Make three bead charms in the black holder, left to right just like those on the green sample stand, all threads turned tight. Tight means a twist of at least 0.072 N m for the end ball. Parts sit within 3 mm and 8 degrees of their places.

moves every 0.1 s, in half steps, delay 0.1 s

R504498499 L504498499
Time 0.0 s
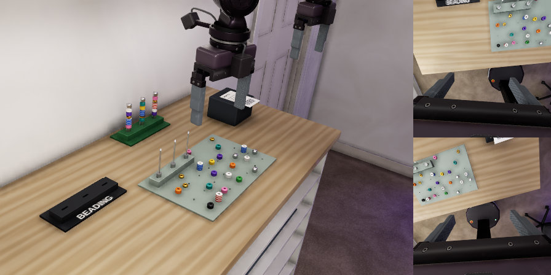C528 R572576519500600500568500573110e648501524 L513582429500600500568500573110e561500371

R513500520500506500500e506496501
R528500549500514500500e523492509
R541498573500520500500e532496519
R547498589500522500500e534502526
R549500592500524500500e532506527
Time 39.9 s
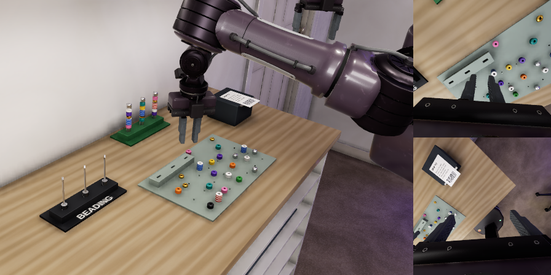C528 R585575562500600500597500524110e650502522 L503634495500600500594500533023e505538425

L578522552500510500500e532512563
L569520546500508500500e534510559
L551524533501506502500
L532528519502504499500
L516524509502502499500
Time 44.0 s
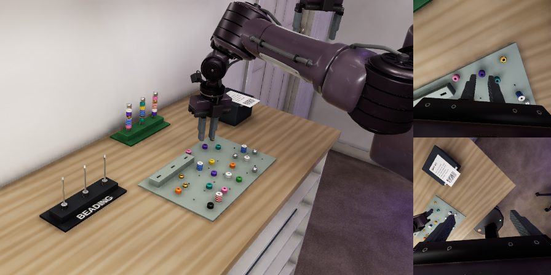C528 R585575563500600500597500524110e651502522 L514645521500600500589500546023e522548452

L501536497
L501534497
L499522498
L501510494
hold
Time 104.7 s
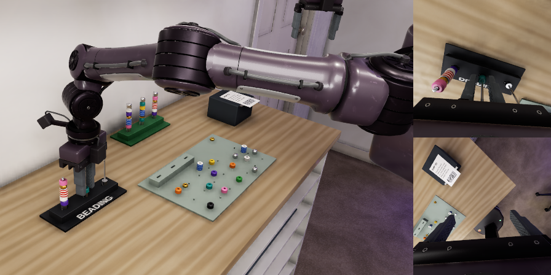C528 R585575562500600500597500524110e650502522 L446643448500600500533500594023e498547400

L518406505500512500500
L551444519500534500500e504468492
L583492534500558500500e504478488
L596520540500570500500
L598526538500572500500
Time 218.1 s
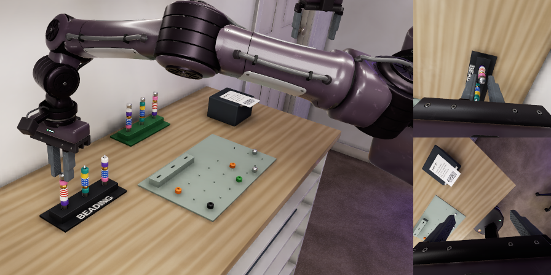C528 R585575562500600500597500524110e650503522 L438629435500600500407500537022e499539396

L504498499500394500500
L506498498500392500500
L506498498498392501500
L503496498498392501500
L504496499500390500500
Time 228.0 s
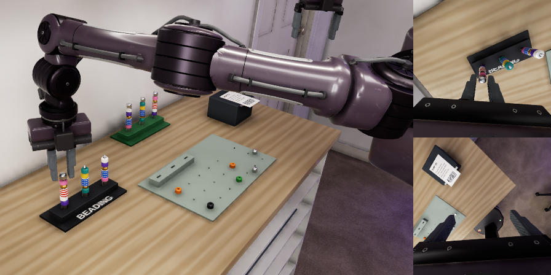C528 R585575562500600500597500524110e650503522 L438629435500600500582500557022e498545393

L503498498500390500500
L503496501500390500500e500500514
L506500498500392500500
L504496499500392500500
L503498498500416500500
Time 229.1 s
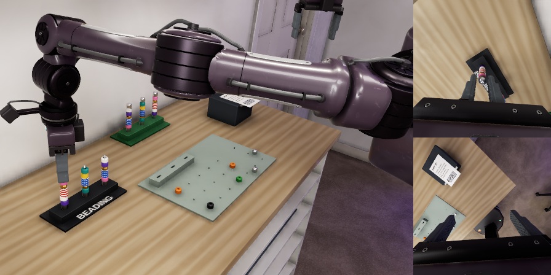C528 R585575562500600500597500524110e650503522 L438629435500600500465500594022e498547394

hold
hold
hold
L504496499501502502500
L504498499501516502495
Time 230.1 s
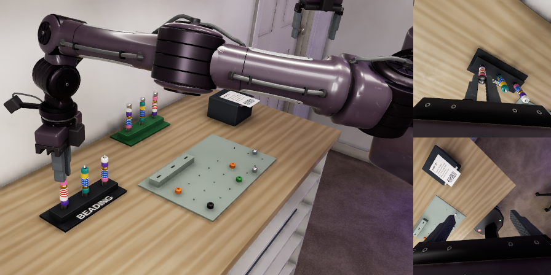C528 R585575562500600500597500524110e650503522 L438629435500600500524500597014e498545394

L506498498500608500500e502486511
L503498498500610500500
L503498498500610500500
L504498499501608502500
L504498499501608502500
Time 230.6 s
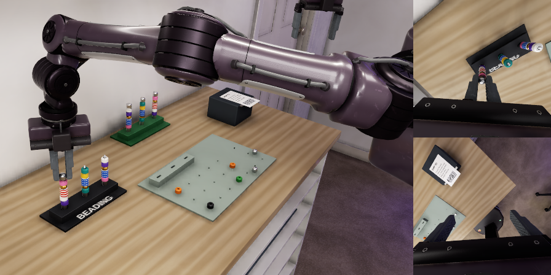C528 R585575562500600500597500524110e650503522 L438629435500600500596500527014e499542395

L503498498500608500500
L504498499500608500500e499498517
L504498499498610501500
L504498499500610500500e499506510
L504498499500608500500
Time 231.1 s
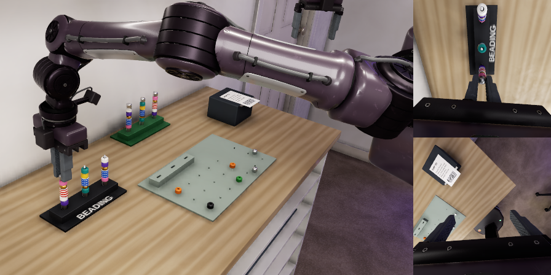C528 R585575562500600500597500524110e650503522 L438629435500600500572500430014e499539395

L503498498500608500500e499504510
L503498498500610500500
L503498498500608500500e499504510
L504498499500608500500
L504498499500608500500e499506510
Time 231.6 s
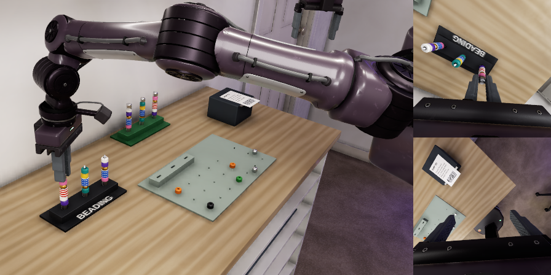C528 R585575562500600500597500524110e650503522 L438629435500600500477500403014e499540395

L504498499500610500500
L503498498502610499500e500504507
L504498499500608500500
L504498499500608500500e500504507
L504498499500610500500
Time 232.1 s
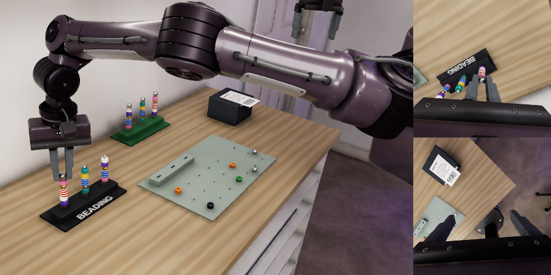C528 R585575562500600500597500524110e650503522 L438629435500600499404500472014e499540395

L503498498500608500500e499502510
L504498499500600500500
L504498499500562500500
L504498499500522500500
hold
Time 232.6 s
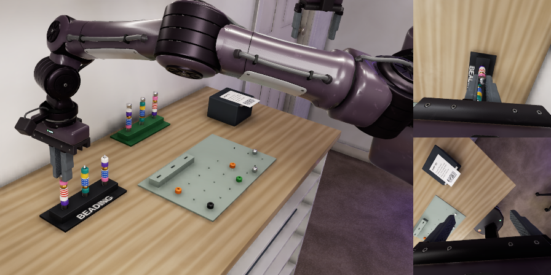C528 R585575562500600500597500524110e650503522 L438629435500600500413500549014e499539395

hold
L503498498500500500510
L503498498500500500508
hold
hold
L504496499500496500500
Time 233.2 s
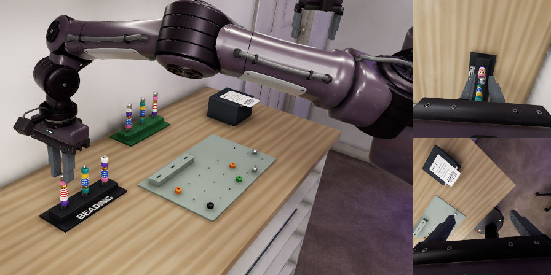C528 R585575562500600500597500524110e650503522 L438629435500600500413500550023e499539396

L504496499500482500500
L504496499500464500500
L504498499500434500500
L504498499500406500500
L505498497500394500500
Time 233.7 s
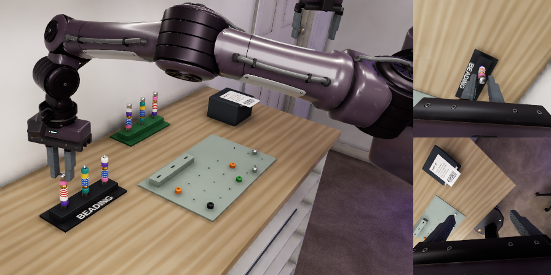C528 R585575562500600500597500524110e650503522 L438629435501600500401501512022e499540396

L504496499500392500500
L504496499498390501500
L504498499498390501500
L504498499501392502500
L504498499501392502500
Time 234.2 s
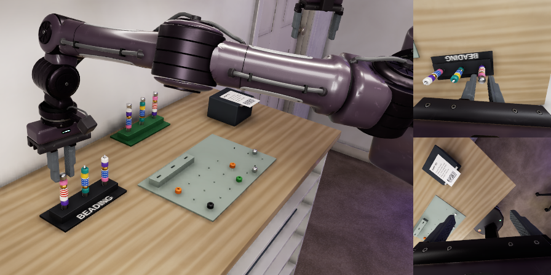C528 R585575562500600500597500524110e650503522 L438629435501600500440500420022e498544395

L506498498500392500500e500498514
L504498499500392500500
L503494501500392500500e500498514
L506498498500390500500
L504496499500390500500e499502510
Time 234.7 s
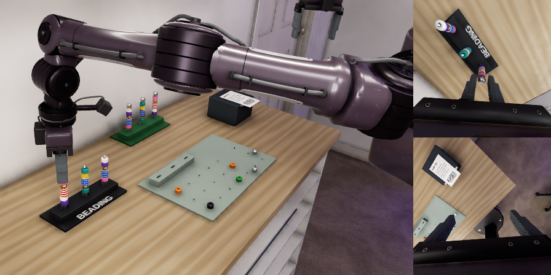C528 R585575562500600500597500524110e650503522 L438629435500600500538500408022e498545394

L505498497500392500500
L504496499500392500500e499504513
L504500499500392500500
L503498501500390500500e499498517
L506498498499390498500
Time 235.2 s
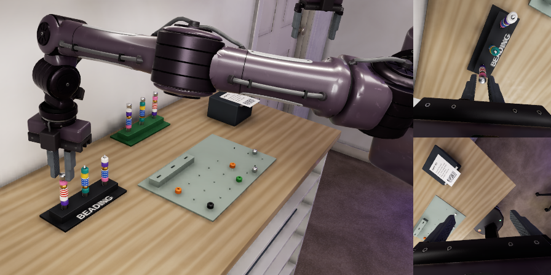C528 R585575562500600500597500524110e650503522 L438629435500600501599500487022e498546393

L504496499500392500500e499500510
L505498497500392500500
L504496499500390500500e500498514
L504498499500390500500
L503496501498392501500e501498512
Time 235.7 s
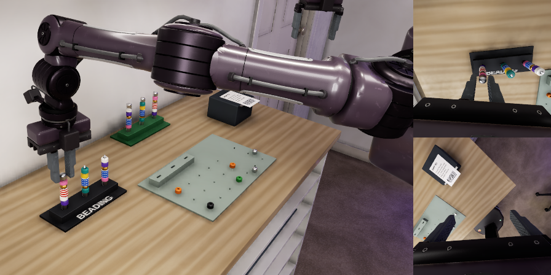C528 R585575562500600500597500524110e650503522 L438629435500600500561500579022e498545394

L505498497500392500500
L504498499500392500500
L505498497500398500500
L504498499500438500500
L504498499500480500500
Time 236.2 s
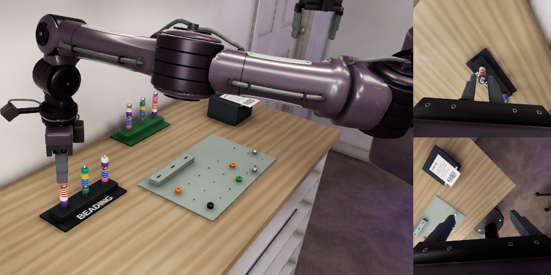C528 R585575562500600500597500524110e650503522 L438629435500600500469500595022e498547394

hold
hold
L504496499500500500487
hold
L504498499
hold
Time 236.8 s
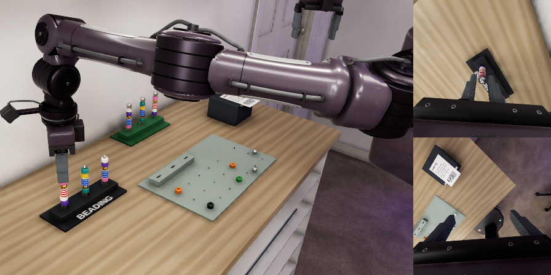C528 R585575562500600500597500524110e650503522 L438629435500600500465500594022e498547394

hold
hold
L504500499501508502500e500496507
L504502499501524502495e500496507
L504504499500552500500
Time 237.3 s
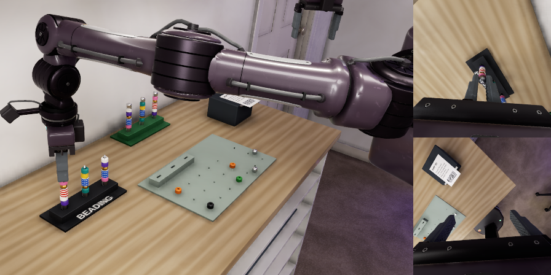C528 R585575562500600500597500524110e650503522 L438629435500600500468500595014e498547394

L503504498500584500500
L503504498500602500500
L503504498500608500500e501490512
L503504498500610500500
L505504497498610501500
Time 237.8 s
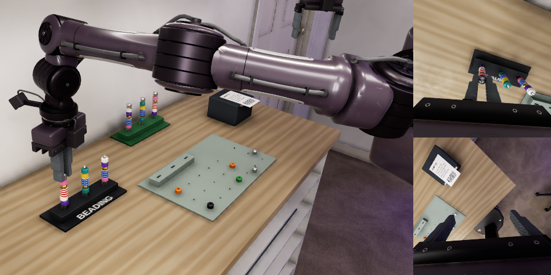C528 R585575562500600500597500524110e650503522 L438629435500600501543500590014e498545394

L505504497498610501500e502486513
L503504498500610500500
L503502498500610500500
L505502497498610501500
L503502498498610501500e499504513
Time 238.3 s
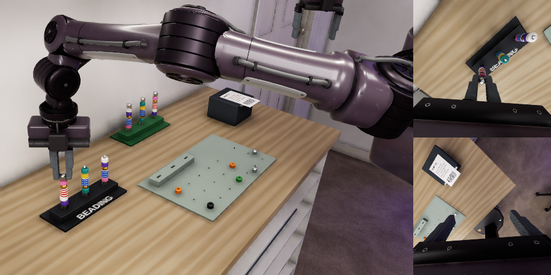C528 R585575562500600500597500524110e650503522 L438629435500600501600500508014e499541395

L503502498500610500500
L505502497500610500500e499502510
L505502497500610500500
L503502498500610500500e499506513
L503502498500610500500
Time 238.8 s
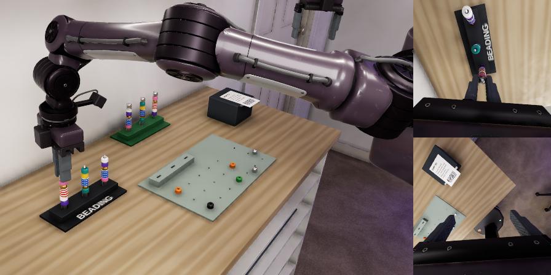C528 R585575562500600500597500524110e650503522 L438629435500600501557500418014e499540395

L505502497500610500500e498508508
L503502498500610500500
L503502498500610500500e499504510
L504502499501612502500
L506500498500610500500e500502507
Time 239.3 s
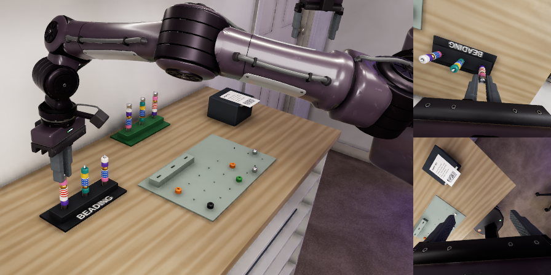C528 R585575562500600500597500524110e650503522 L438629435500600500457500410015e499540396

L505500497500610500500e498510511
L503500498500610500500
L503500498500610500500e499504510
L504498499500610500500
L504498499500610500500
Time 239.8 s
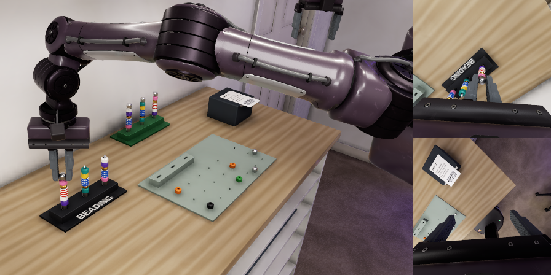C528 R585575562500600500597500524110e650503522 L438630435500600500400500492015e499540395

L504498499500584500500
L504498499500540500500
hold
hold
L503498498500500500510
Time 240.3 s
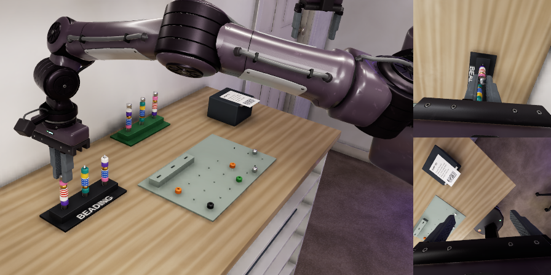C528 R585575562500600500597500524110e650503522 L438630435500600500413500549014e499539396

L503498498500500500509
hold
hold
hold
hold
L508464502501498502500
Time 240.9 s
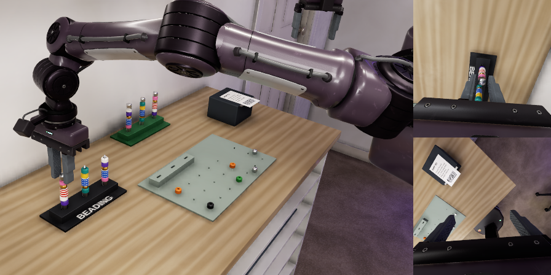C528 R585575562500600500597500524110e650503522 L438630435501600500413501549023e499539396

L519434507501488502500
L550444524500460500500
L580476541499432498500
L595500550499418498500
L598512553500414500500
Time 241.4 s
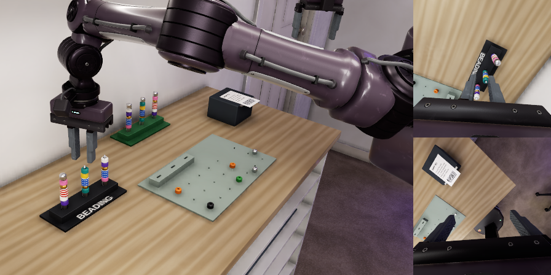C528 R585575562500600500597500524110e650503522 L450620442500600500401500514023e501535390

L598518553500414500500
L598518553500414500500
L599518552500412500500
L599518552500412500500e496506527
L598518553500412500500e498494540
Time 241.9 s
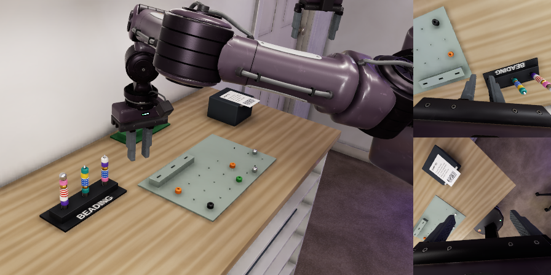C528 R585575562500600500597500524110e650503522 L477625456500600500423500437023e500539387

L598518553502412499500e498496547
L598518553502412499500e497504550
L598520553500414500500e500496562
L598518553500414500500e504496572
L599518552502412499500e505508569
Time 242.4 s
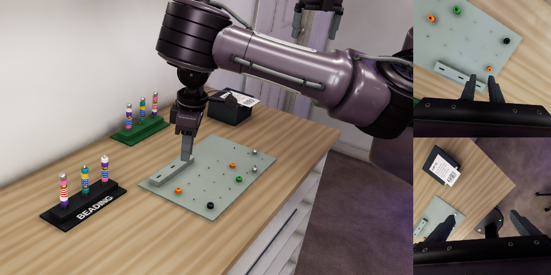C528 R585575562500600500597500524110e650503522 L503631471500600500494500400023e500538399

L596518551502412499500e508516574
L596518551500412500500e515504581
L596518551500412500500e522508587
L596518551500414500500e526516586
L594518551502416499500e535506585
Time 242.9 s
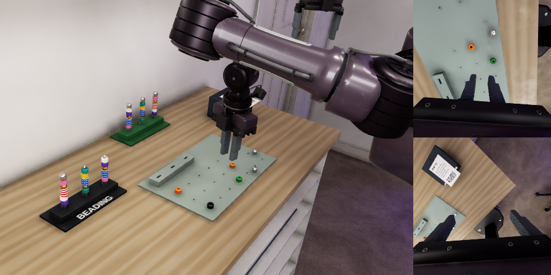C528 R585575562500600500597500524110e650503522 L530637486500600500570500429023e503540420

L585518545502422499500e536512577
L565520533500440500500e531522561
L544524523500458500500
L521524510502478499500
L507520500502492499500
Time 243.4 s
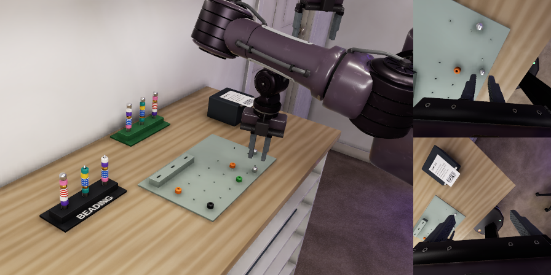C528 R586575563500600500597500524110e650503522 L548643496500600500598500478023e511544438

L501510497
hold
hold
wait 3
L498500497
L495500496
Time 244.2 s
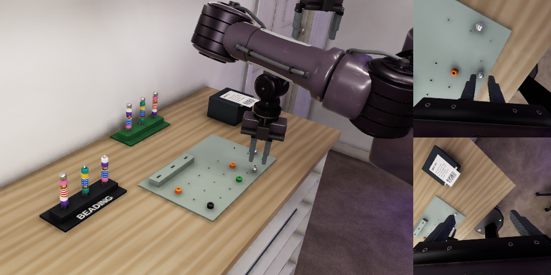C528 R586575563500600500597500524110e650503522 L549645496500600500598500479023e512547439

hold
hold
L502518499
L502536499
L501534497
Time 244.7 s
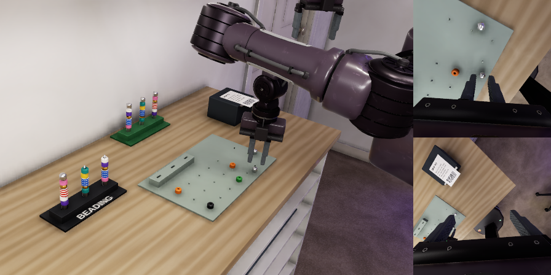C528 R586575562500600500597500524110e650503522 L548647496500600500598500480023e511548439

L501522497
L501510497
hold
hold
L501500497500500500477
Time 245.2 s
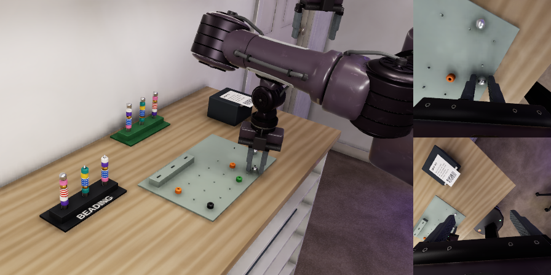C528 R586575562500600500597500524110e650503522 L548652496500600500598500479023e512551440

hold
hold
hold
hold
hold
hold
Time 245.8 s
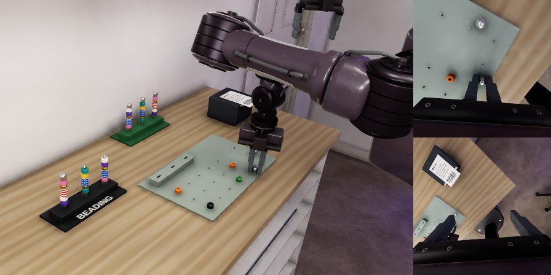C528 R585575563500600500597500524110e650503522 L548653496500600500598500479014e512551440

hold
L498466497500498500500
L487434492500494500500
L458434477500478500500e478464459
L430452463500460500500e471460442
L411466453500450500500e472462432
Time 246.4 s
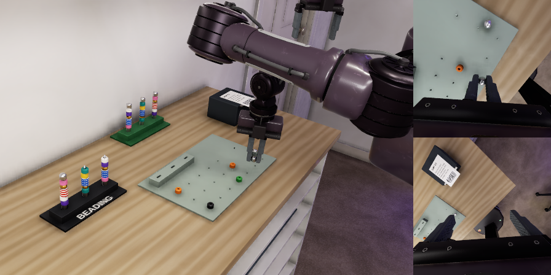C528 R586575563500600500597500524110e650503522 L544642494500600500599500487014e509545435

L405474450500448500500
L404476453500448500500
L404478453500448500500
L406478452500448500500e486498440
L406478452498448501500e492492448
